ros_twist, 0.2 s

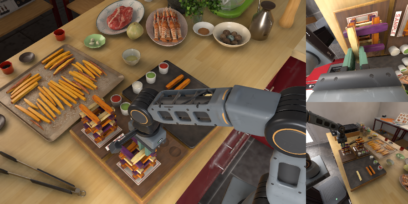R 431 12 178, 0 1 -100, 97 -25 0, 14. Camera 196 384 930, 31 -54 -78, -87 -49 -1

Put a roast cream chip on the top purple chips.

twist: {linear: {x: 0.001, y: 0.000, z: -0.029}, angular: {x: 0.02, y: -0.01, z: 0.00}}
gripper: {position: 0.012}
